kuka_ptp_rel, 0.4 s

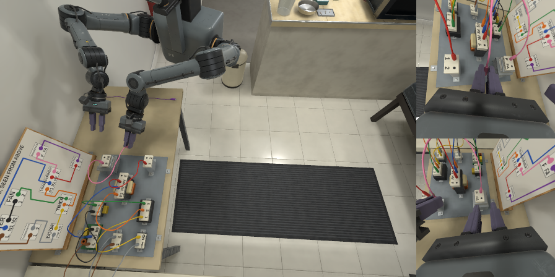R joints 121 31 -105 99 -61 -12 -51, 646 -104 224, 71 15 -69, 40 -89 21, 23. L joints 127 10 -119 95 -60 -12 7, 642 36 177, 73 0 -68, 16 -97 17, 10. Torso joints 287. Base. Camera 817 518 986, -39 -20 -90, -44 90 -1

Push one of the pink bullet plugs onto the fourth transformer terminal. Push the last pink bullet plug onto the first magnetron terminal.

R: PTP_REL {A1 1.75, A2 -4.66, A3 -1.02, A4 -4.99, A5 -5.68, A6 4.64, A7 -3.01}
L: PTP_REL {A1 -1.64, A2 -7.21, A3 -5.39, A4 -2.66, A5 -1.72, A6 -11.32, A7 0.21}
L: GRIP(0.4)
